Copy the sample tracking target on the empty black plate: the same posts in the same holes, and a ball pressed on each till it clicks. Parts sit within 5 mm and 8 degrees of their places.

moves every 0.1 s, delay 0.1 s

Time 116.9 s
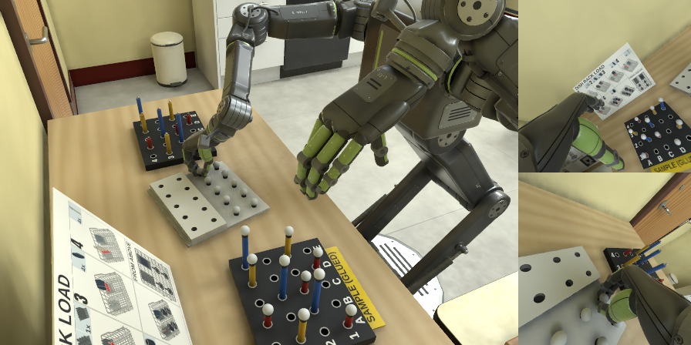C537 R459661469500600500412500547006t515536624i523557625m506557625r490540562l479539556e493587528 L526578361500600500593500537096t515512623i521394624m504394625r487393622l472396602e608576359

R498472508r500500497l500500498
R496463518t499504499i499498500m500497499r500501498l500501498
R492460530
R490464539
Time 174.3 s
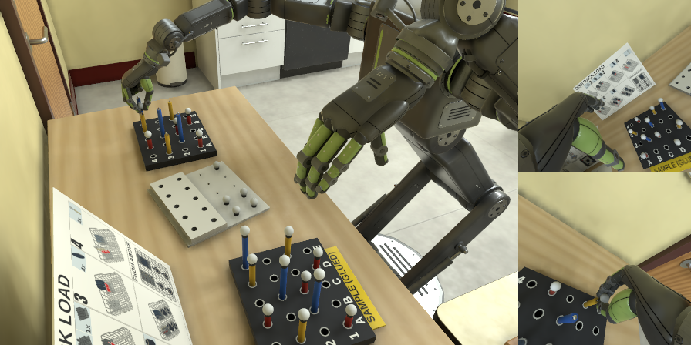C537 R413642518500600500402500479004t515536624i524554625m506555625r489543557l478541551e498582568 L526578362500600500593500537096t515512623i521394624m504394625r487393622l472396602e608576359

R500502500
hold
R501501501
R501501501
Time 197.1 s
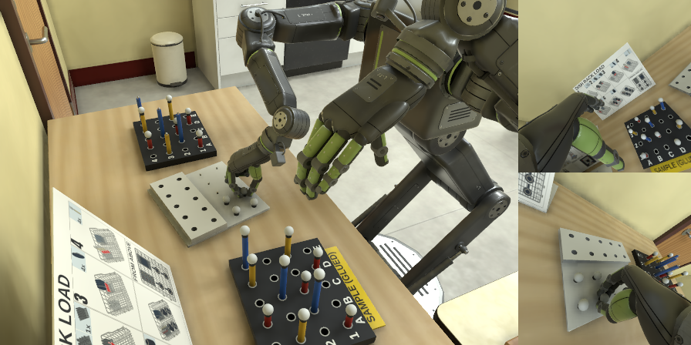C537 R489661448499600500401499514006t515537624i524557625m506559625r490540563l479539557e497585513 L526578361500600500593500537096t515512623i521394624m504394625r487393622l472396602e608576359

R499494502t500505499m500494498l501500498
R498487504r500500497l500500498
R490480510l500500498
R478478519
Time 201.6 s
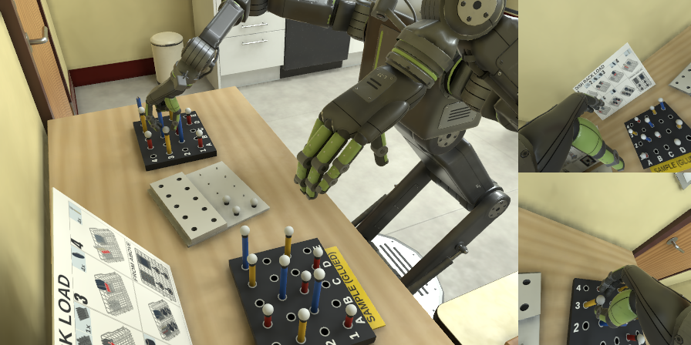C537 R436639490500600500401500514025t515527624i524567625m506567625r490540562l478539558e495574555 L526578361500600500593500537096t515512623i521394624m504394625r487393622l472396602e608576359

Rr500500502
R501500502r500500502
Rr500500502
Rt500504500i500494500m500495500
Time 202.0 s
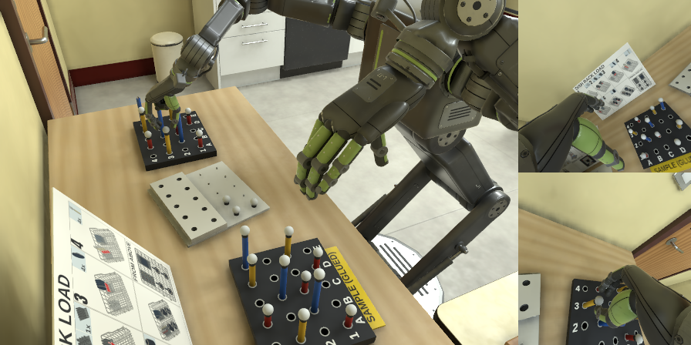C537 R436639491500600500401500514025t515527624i524567626m506567625r490540565l478539559e495574555 L526578361500600500593500537096t515512623i521394624m504394625r487393622l472396602e608576359

R501498501
R501497501t500504500i500494500m500495500
Rt500504500i500494499m500495500
Ri500494500m500495500
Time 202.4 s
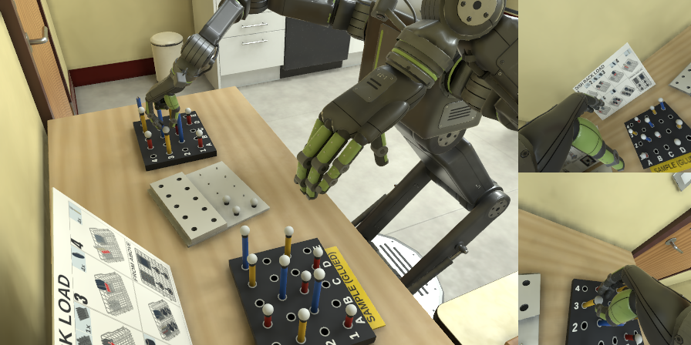C537 R436638491500600500401500514014t515531624i524560626m506561625r490540566l478539559e495573555 L526578361500600500593500537096t515512623i521394624m504394625r487393622l472396602e608576359

R500499501t500503500m500495500
Rt500504500i500498500
R501501501t500504500
R501503501t500502500
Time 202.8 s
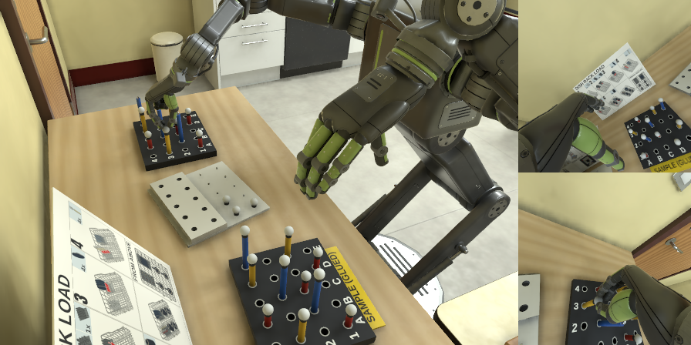C537 R436638491500600500401500514006t515535624i524556626m506557625r490540566l478539559e495574555 L526578361500600500593500537096t515512623i521394624m504394625r487393622l472396602e608576359

R501504501t500503499i500498499m500497499
R501505501t500500501i500499500m501500500
R501506501t500504499i500498499m500498499
R501508501t501507498i499498499m500497499r500501498l501501498
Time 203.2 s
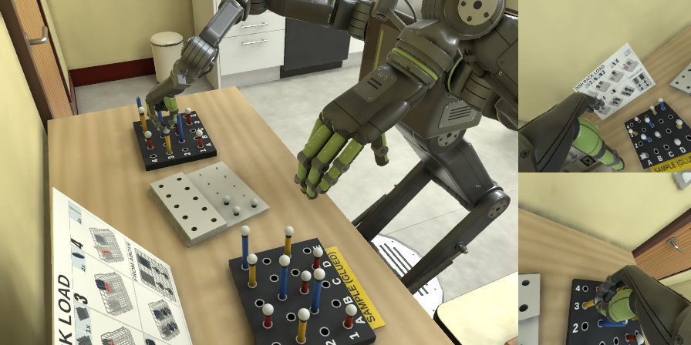C537 R436640491499600500401499514006t515535625i524555625m507557625r490540566l478539559e495574555 L526578361500600500593500537096t515512623i521394624m504394625r487393622l472396602e608576359

Rr500500497
Rl501501497
Rr500500497
Rm500495498r500500497l500500498
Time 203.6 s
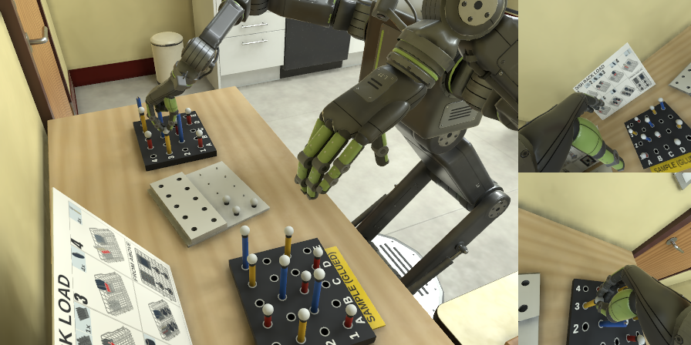C537 R436640490499600500401499514005t515536624i523555625m506557626r490540563l479540557e495575554 L526578361500600500593500537096t515512623i521394624m504394625r487393622l472396602e608576359

Rr500501498l500500498
R502503502t501505499m500496498
R502495502t500501500i500499500m500499500r500500501l500500501
R502487501t500499500i500501500m500501500
R505481496t500497500i500504500m500503500
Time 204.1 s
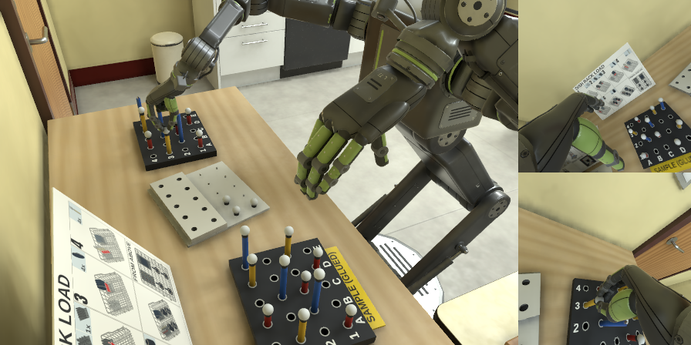C537 R436640491500600500401500514006t515536624i523556625m507558626r490541561l479540555e495574555 L526578361500600500593500537096t515512623i521394624m504394625r487393622l472396602e608576359

R512483491t500491500i500510500m500510500r500500501l500500501
R523492481t500491500i500510500r500500502l500500502
R532501473m500506499
R537507468r500500502l500500502
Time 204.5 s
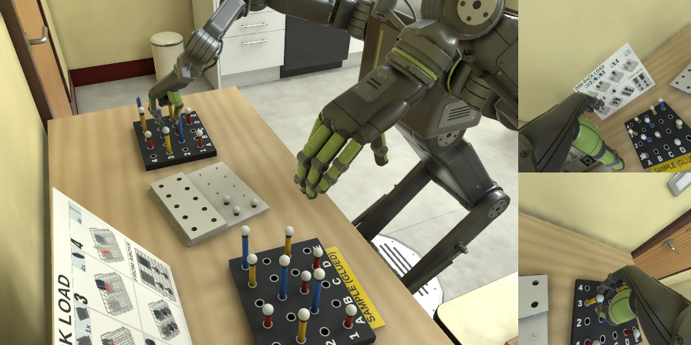C537 R443634484500600500401500514022t515528624i523565625m507566626r491540563l478540557e495571551 L526578362500600500593500537096t515512623i521394624m504394625r487393622l472396602e609576359

R539509467i500502500r500500502
R540510467i500501501
R540510467r500500502l501500501e499499468
R540511467e500501465
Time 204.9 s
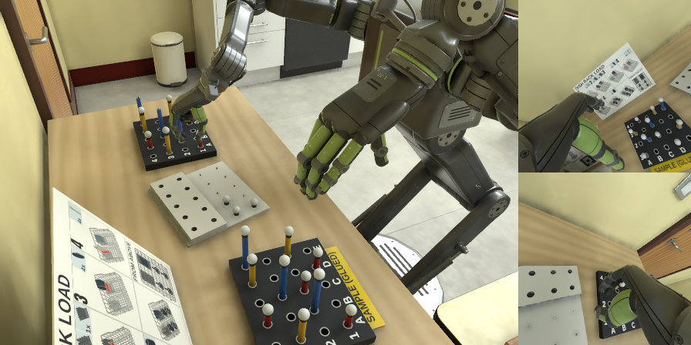C537 R459639470499600500401499514026t515527624i523567625m507567625r491540565l478540559e494571539 L526578361500600500593500537096t515512623i521394624m504394625r487393622l472396602e608576359

R540511467
R540511466l500499500
R539511467
R539511467
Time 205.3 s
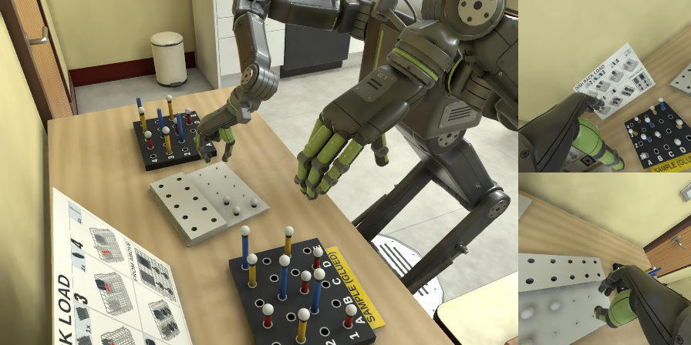C537 R474643457499600500401499514026t515526624i523567626m507567625r491540566l479539559e494573527 L526578361500600500593500537096t515512623i521394624m504394625r487393622l472396602e608576359

R538512468
R535513471
R529514477
R518512486
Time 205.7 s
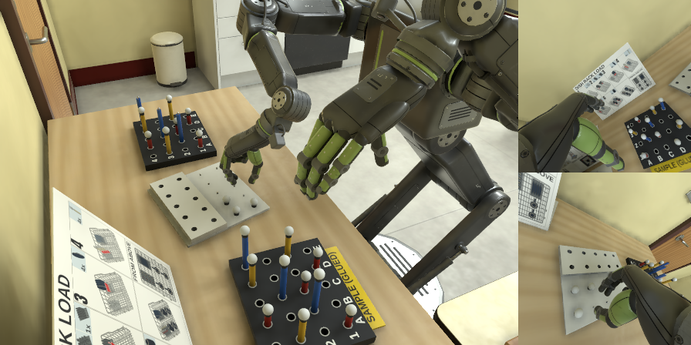C537 R490649443499600500401499514026t515526624i523567626m507567625r491540566l479539559e498577510 L526578361500600500593500537096t515512623i521394624m504394625r487393622l472396602e608576359

R509510494
R503507499
R501504501
R501501501
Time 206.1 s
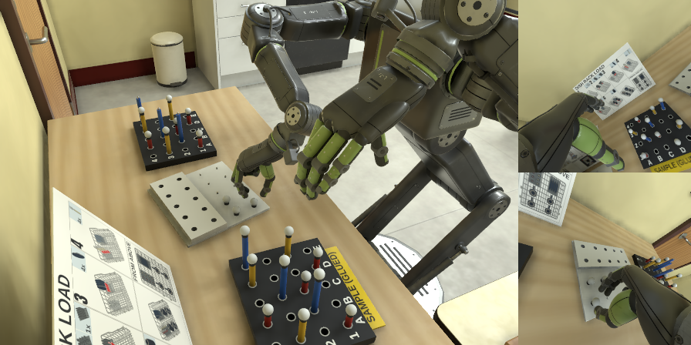C537 R495654438499600500401499514026t515526624i523567626m507567625r491540566l479539559e500581505 L526578361500600500593500537096t515512623i521394624m504394625r487393622l472396602e608576359

hold
hold
hold
hold
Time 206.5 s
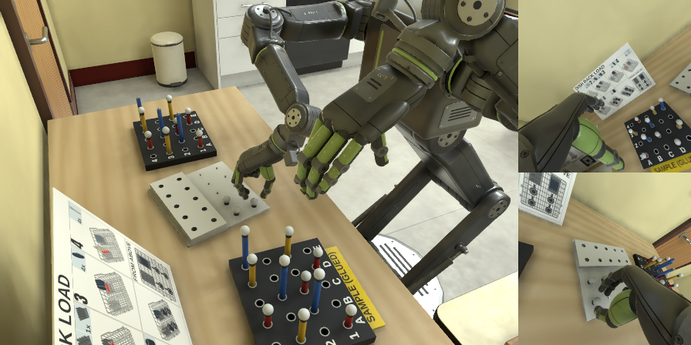C537 R495654438499600500401499514026t515526624i523567626m507567625r491540566l479539559e500581504 L526578361500600500593500537096t515512623i521394624m504394625r487393622l472396602e608576359

hold
R500499502
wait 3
R501505502
R501510502
